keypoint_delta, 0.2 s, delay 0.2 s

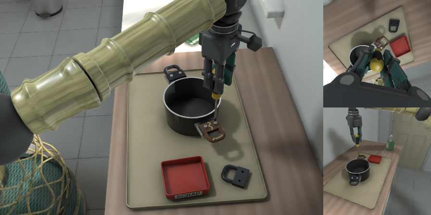R 106 593 636, 0 100 -1, -61 0 -79, 27. Camera 836, -4 73 68, 100 5 0

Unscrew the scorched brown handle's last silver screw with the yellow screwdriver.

R502499499509499466491500537
